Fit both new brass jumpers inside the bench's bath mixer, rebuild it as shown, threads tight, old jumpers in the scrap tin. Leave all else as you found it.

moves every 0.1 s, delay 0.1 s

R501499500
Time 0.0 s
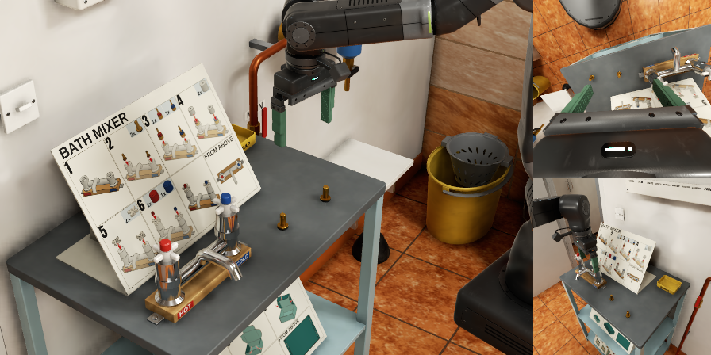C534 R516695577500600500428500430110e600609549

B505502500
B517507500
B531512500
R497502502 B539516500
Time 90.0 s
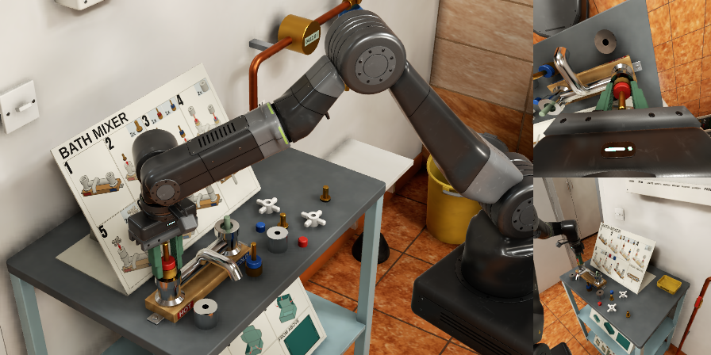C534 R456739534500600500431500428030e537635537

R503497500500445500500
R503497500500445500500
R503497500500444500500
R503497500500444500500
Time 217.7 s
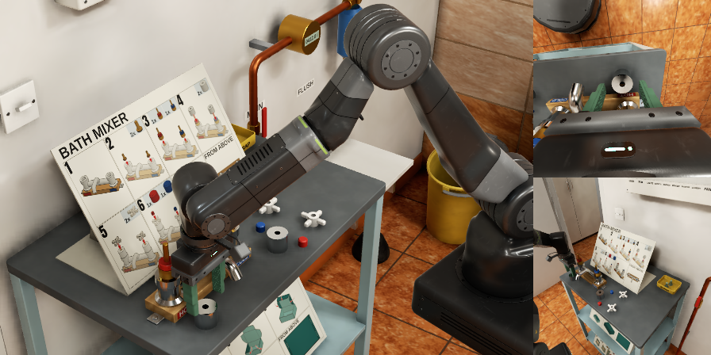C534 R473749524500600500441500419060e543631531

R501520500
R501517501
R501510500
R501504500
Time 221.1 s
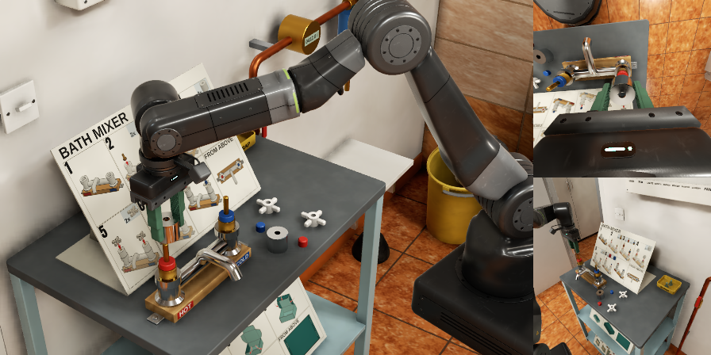C534 R457717533501600500442500419041e544628538

R502507500
hold
R501499500
hold
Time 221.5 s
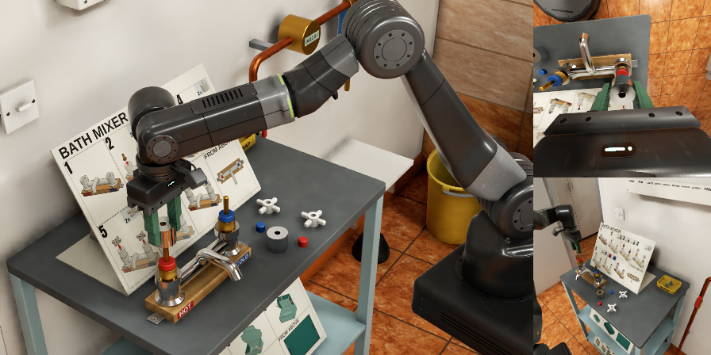C534 R456720534500600500442500419041e543630538

hold
R501500500
R502502500
R502505500
R501508500
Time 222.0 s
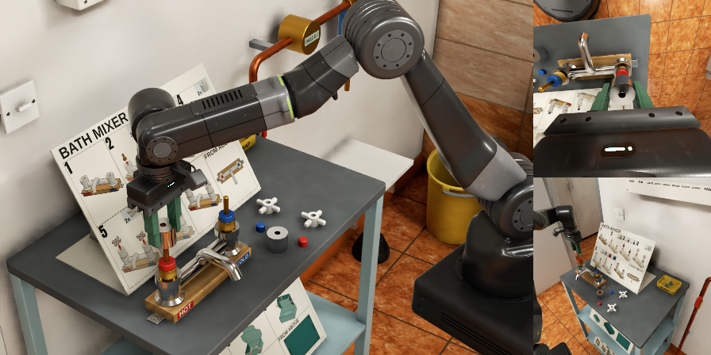C534 R456721534500600500442500419041e543630538

R501512500
R501515500
R501515500
R501516500
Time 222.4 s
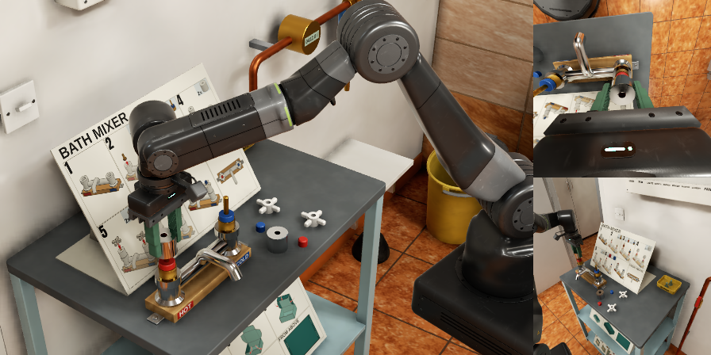C534 R456727534500600500442500419041e541631537

R502516500
R502516500
R501516500
R501515500
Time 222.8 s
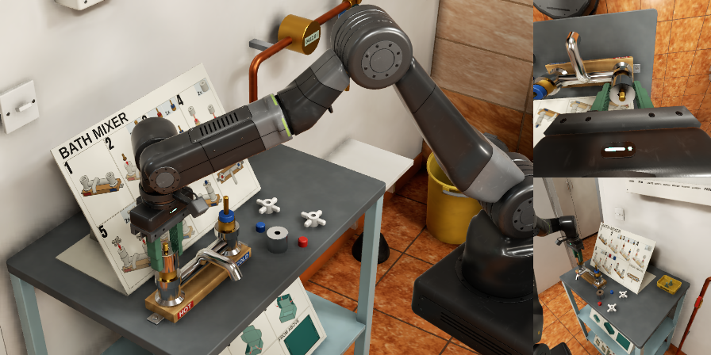C534 R456735534500600500442500419041e539633537

R501510501
R501504501
hold
R501500500
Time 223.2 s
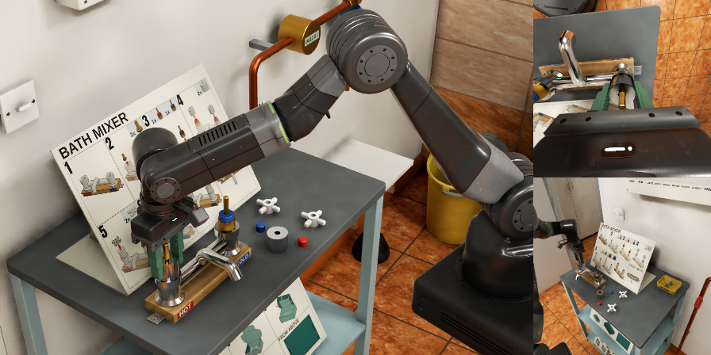C534 R456739534500600500442500419041e537635536

hold
hold
R501500500500500500519
hold
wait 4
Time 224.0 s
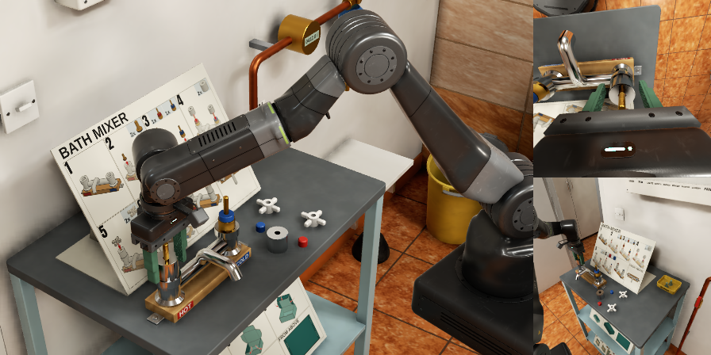C534 R456739534500600500442500419060e537635536

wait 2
R502492500
R502483500
R501469500
R501461501
R503463502
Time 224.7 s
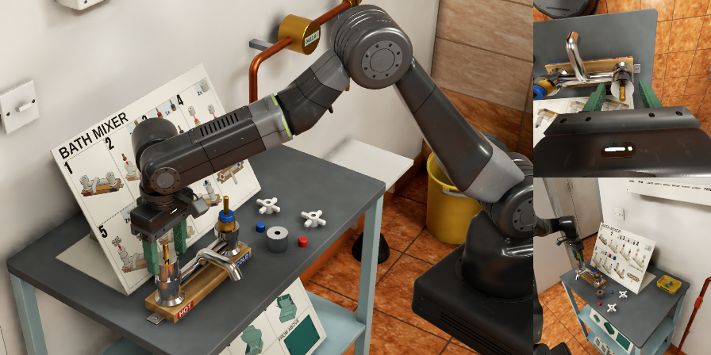C534 R456732534500600500442500419060e539633537

R508472506
R518484515
R529495525
R537504532
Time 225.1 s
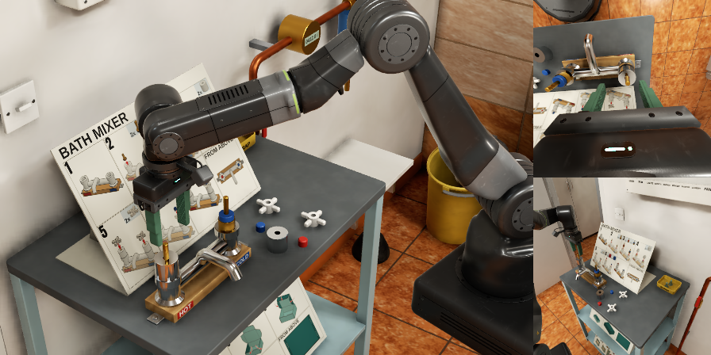C534 R460720537500600500442500419060e546627540

R541510535
R541514535
R540517534
R540520534
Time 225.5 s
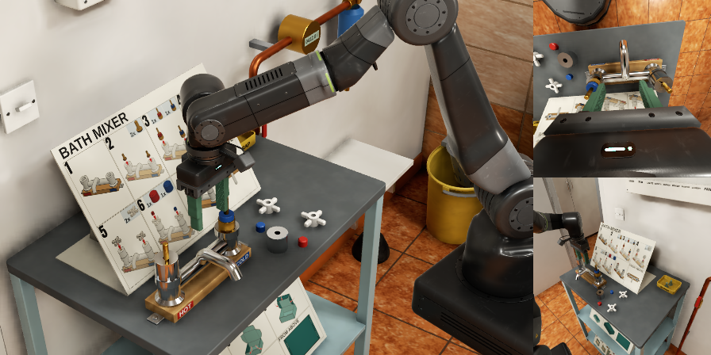C534 R476724552500600500442500419060e557619546

R539521534
R538523533
R537526531
R532529528
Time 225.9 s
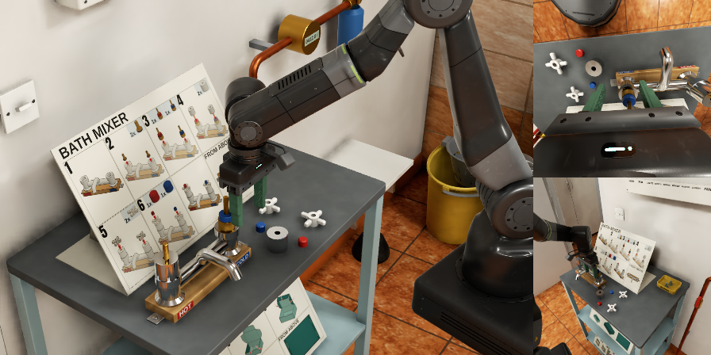C534 R493733566500600500442500419060e563616552

R527530523
R518525515
R509517507
R504509502
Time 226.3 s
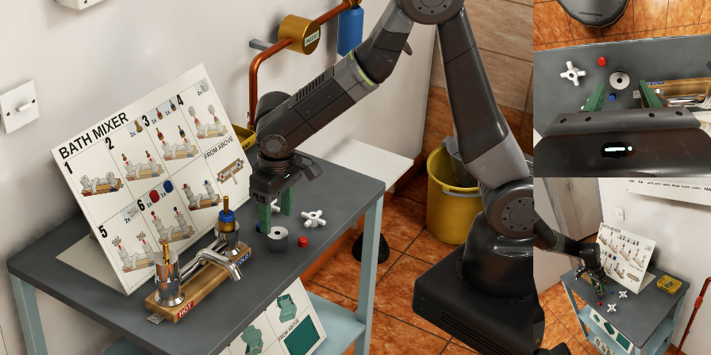C534 R504746576500600500442500419060e561617556

hold
hold
hold
hold
R500504500
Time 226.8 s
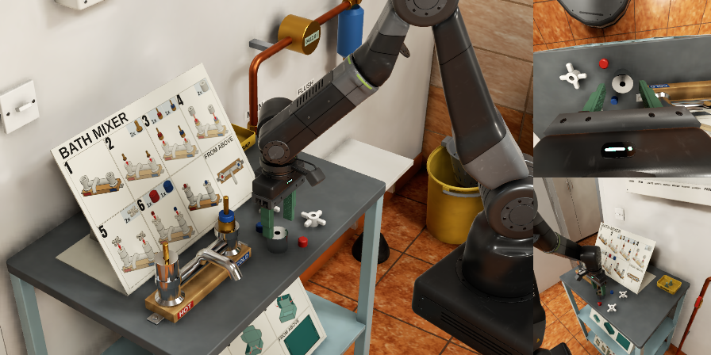C534 R505748576500600500442500419060e560617557

R500510500
R501517500
R501520500
R501516500
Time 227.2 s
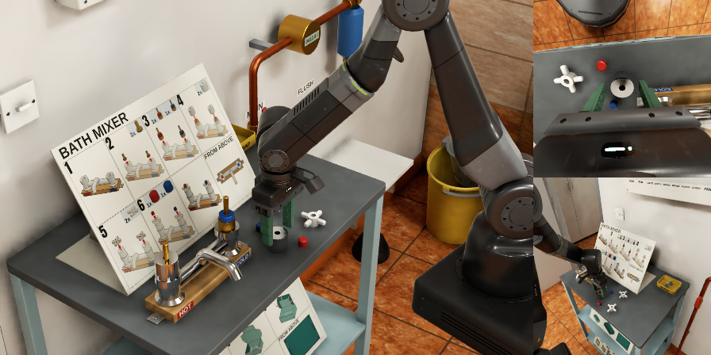C534 R505754576500600500442500419060e556619557

R501511500
R502505500
hold
hold
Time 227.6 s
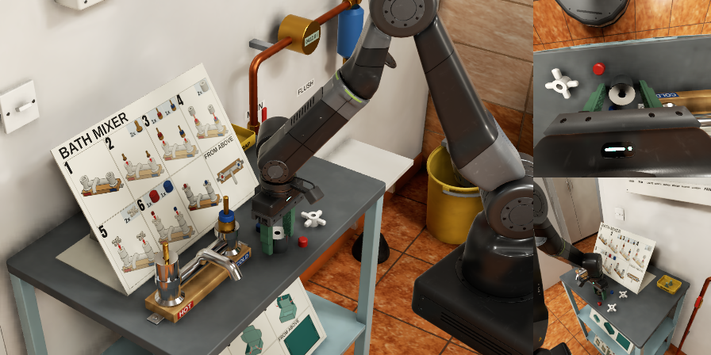C534 R505758576500600500442500419060e552622557

R501499500500500500460
R501499501500500500460
R501500501500500500460
R501500500500500500460
R501500500500500500490
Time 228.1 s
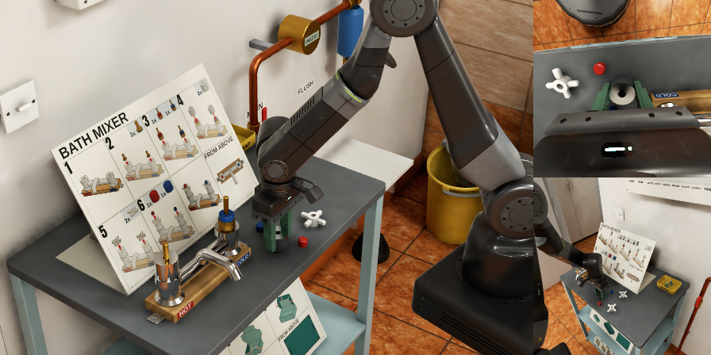C534 R505758577500600500442500419041e552622557

R501500500500500500490
R501500500500500500490
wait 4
R501493500
R500484500
R498470499
R495458498
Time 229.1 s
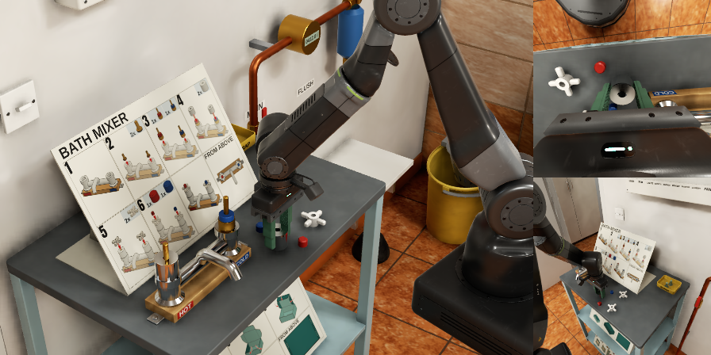C534 R505755576501600500442500419041e554620557

R489451496
R484450494
R478452492
R474455491
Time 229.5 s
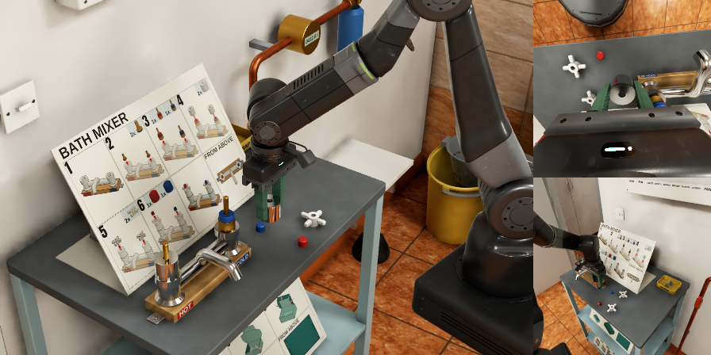C534 R500735575500600500442500419041e566614555

R470459490
R468466489
R472482491
R479497493
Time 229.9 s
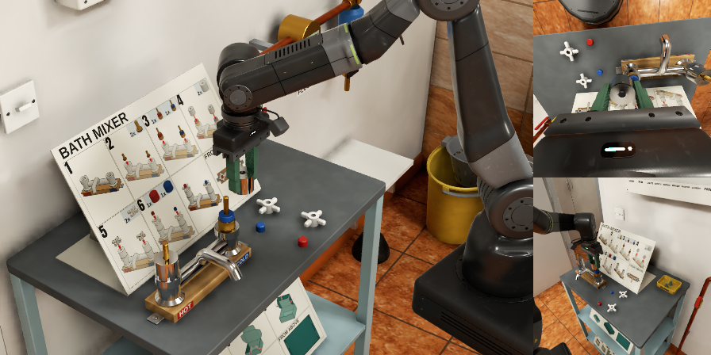C534 R487717570501600500442501419041e566614554

R489507496
R498511499
R502508501
hold
